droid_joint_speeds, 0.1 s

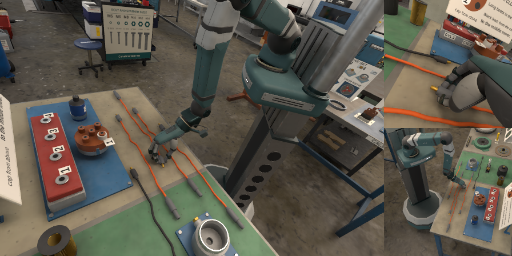R joints -40 64 123 -52 24, 396 323 836, -2 31 -95, 93 36 9, 13, tips 16 35 123, 21 62 125, 4 64 125. Torso joints 780. Base. Camera 356 800 1403, -6 -77 -63, -97 -10 21

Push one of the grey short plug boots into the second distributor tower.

[0.01, -0.30, 0.21, 0.06, -0.07, 0.99, 0.000, 0.000, 0.000, 0.000, 0.000, 0.000, 0.000, 0.000, 0.000, 0.000, 0.000, 0.000, 0.00]
